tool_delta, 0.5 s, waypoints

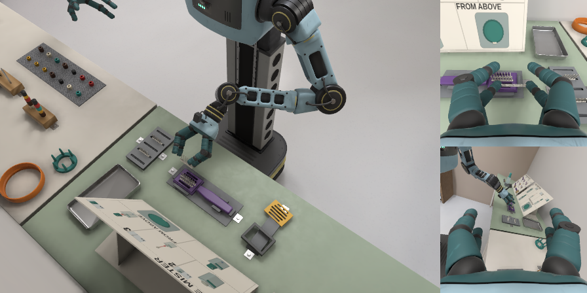R -419 775 1045, 62 15 -77, -66 -43 -62, 112, tips 19 -66 131, 19 66 131, -19 66 131, -19 -66 131. L -129 973 624, -56 45 -69, -78 -1 63, 43, tips 19 29 131, 19 -29 131, -19 -29 131, -19 30 131. Base. Camera 1920, -2 83 56, 100 3 0

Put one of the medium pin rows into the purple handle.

R500500500500500500500 L489472523500511501500t500501500i500500500m500501500r500499500 B500500500
